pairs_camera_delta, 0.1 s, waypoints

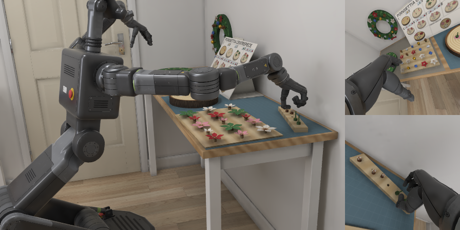R 472 -22 1431, 10 95 31, 98 -14 14, 13, tips 17 27 106, 17 67 108, 6 44 74, -10 40 66, -21 40 59. L -171 -387 2017, 5 95 30, -85 20 -48, 96, tips 15 12 123, 21 -106 124, 4 -106 125, -13 -107 122, -28 -104 102. Base. Camera 501, -5 -95 -30

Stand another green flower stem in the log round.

R: position x=+6 y=+3 z=-7 rotation rx=+0.3 ry=+0.7 rz=-0.1 grip=-1 thumb thumb_x=+0 thumb_y=+0 thumb_z=+0 index index_x=+0 index_y=+0 index_z=+0 middle middle_x=+0 middle_y=+0 middle_z=+0 ring ring_x=+0 ring_y=+0 ring_z=-1 little little_x=+0 little_y=+0 little_z=+0 | L: position x=+0 y=+0 z=+0 rotation rx=+0.0 ry=+0.0 rz=-0.1 | base forward=+0 left=+0 turn_left=+0.0
